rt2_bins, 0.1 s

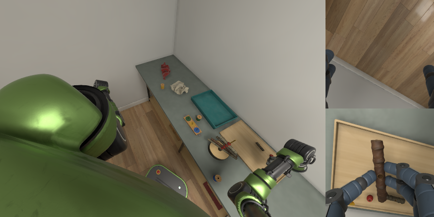R 524 -488 127, 1 4 -100, 19 98 4, 9, tips 0 -13 145, 12 13 147, -12 13 147. L 283 730 93, 0 0 -100, -100 0 0, 126, tips 0 75 145, 12 -74 147, -12 -74 147. Base. Camera 95 39 876, 48 30 -83, 53 -85 0

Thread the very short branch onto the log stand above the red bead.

0 126 139 136 129 127 142 255 128 128 128 128 128 128 128 128 128 128 128 128 128 128 128 0 128 128 128 128 128 128 128 128 128 128 128 128
